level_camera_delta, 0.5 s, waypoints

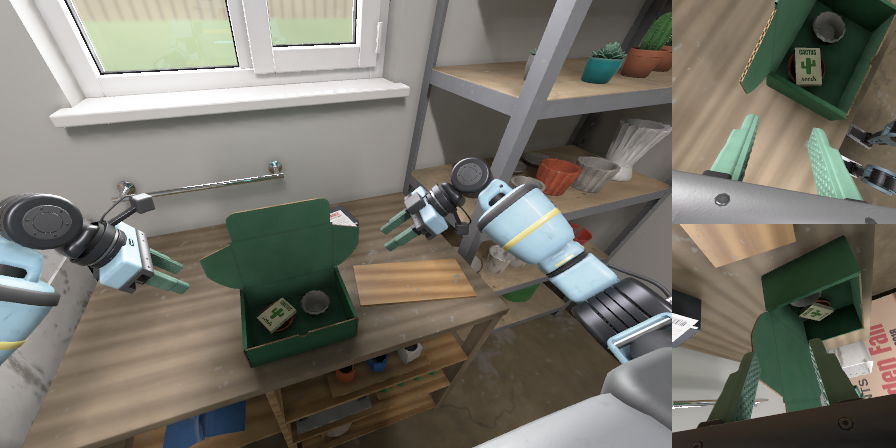R 121 417 464, -70 71 -2, 3 -1 -100, 46. L -297 398 332, 40 87 28, 57 1 -82, 46. Base. Camera 626, 0 63 78, 100 0 0

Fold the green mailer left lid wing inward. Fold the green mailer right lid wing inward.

R464502544500470511500 L510486559492531515500 B499500500
